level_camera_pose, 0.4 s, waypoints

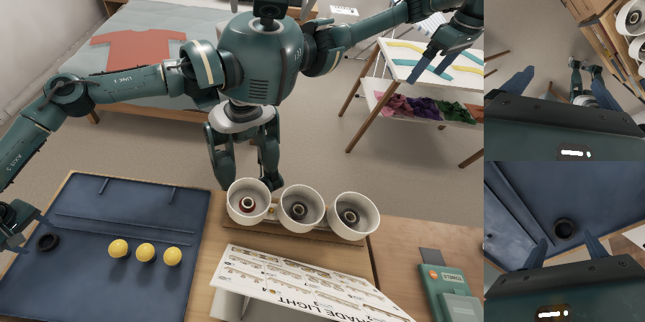R -524 670 199, 1 100 0, -37 1 -93, 68. L 531 335 562, 0 100 0, -89 0 -46, 110. Base. Camera 736, 5 81 58, 100 -7 0
R369668300501600500463501407068 L633584390500600500411500454110 B500500500

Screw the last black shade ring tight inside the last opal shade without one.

R369678300501600500464501407068
